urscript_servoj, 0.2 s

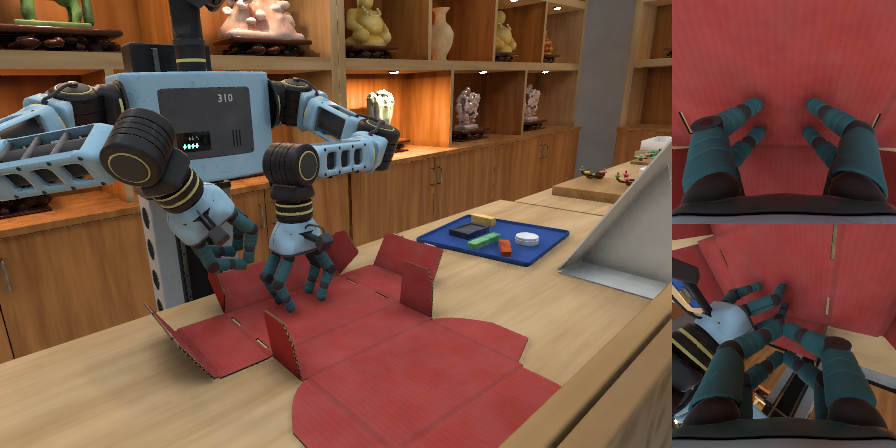R joints 69 48 -67 95 -68 83 -42, 452 -112 117, -23 57 -79, -15 -82 -55, 0, tips 19 -7 129, 19 5 129, -19 5 129, -19 -7 129. L joints 70 13 -81 87 -110 93 -18, 451 -9 17, 0 0 -100, 1 -100 0, 44, tips 19 30 131, 19 -30 131, -19 -30 131, -19 30 131. Torso joints 613. Base. Camera 1047 -365 342, -77 57 -28, 60 80 -4
servoj([1.1981, 0.8406, -1.1740, 1.6551, -1.1912, 1.4537, -0.7390]) # right
rq_move(255) # right
set_thumb([0.019, -0.007, 0.129]) # right
set_index([0.019, 0.005, 0.129]) # right
set_middle([-0.019, 0.005, 0.129]) # right
set_ring([-0.019, -0.007, 0.129]) # right
servoj([1.2224, 0.2313, -1.4148, 1.5134, -1.9155, 1.6188, -0.3163]) # left
rq_move(154) # left
set_thumb([0.019, 0.030, 0.131]) # left
set_index([0.019, -0.030, 0.131]) # left
set_middle([-0.019, -0.030, 0.131]) # left
set_ring([-0.019, 0.030, 0.131]) # left
set_torso([0.613])
set_base([0.000, 0.000, 0.0000])

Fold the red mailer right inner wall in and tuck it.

servoj([1.2399, 0.7316, -1.1693, 1.4599, -1.2913, 1.4156, -0.8883]) # right
set_thumb([0.019, -0.010, 0.131]) # right
set_index([0.019, 0.009, 0.131]) # right
set_middle([-0.019, 0.008, 0.131]) # right
set_ring([-0.019, -0.011, 0.131]) # right
servoj([1.2100, 0.2350, -1.4237, 1.5115, -1.9238, 1.6042, -0.3188]) # left
rq_move(149) # left
set_thumb([0.019, 0.031, 0.131]) # left
set_index([0.019, -0.031, 0.131]) # left
set_middle([-0.019, -0.031, 0.132]) # left
set_base([0.000, 0.000, -0.0001])
